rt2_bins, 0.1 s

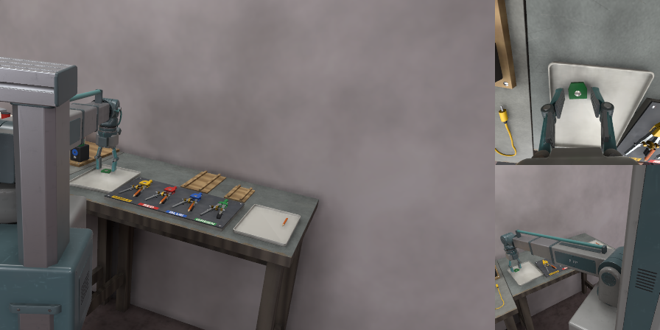R 791 -60 26, 0 0 -100, -20 -98 0, 46. Base. Camera -797 -334 607, 94 -16 -31, -12 -98 13

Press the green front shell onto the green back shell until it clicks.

0 128 128 127 128 128 128 134 128 128 128
